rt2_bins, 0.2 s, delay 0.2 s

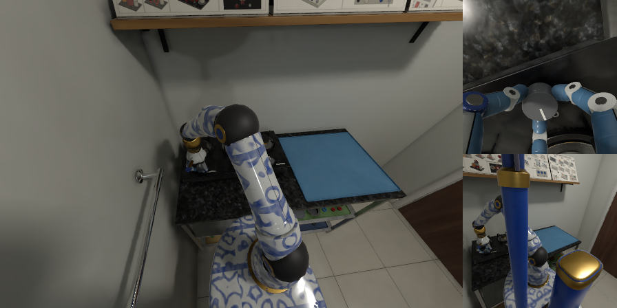R 500 242 104, 1 -1 -100, 77 64 0, 32, tips 0 -24 146, 20 12 146, -21 12 146. Base. Camera 17 141 761, 64 -9 -76, -13 -99 0

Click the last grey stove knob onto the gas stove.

0 128 128 123 128 128 128 225 128 128 128 128 128 128 128 128 128 128 128 128
